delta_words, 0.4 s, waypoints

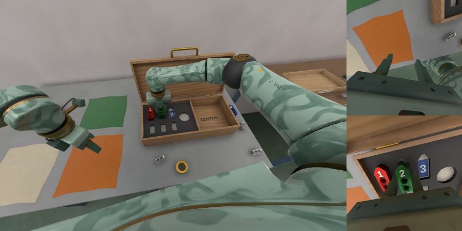R -67 493 389, 1 100 1, 99 -1 17, 32. L -294 392 149, 0 100 0, 93 0 -37, 60. Base. Head -14 54. Camera 593, 0 81 58, 100 0 0

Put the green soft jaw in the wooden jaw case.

R right 1 down 7 away 1 close 31 L right 0 B500500500
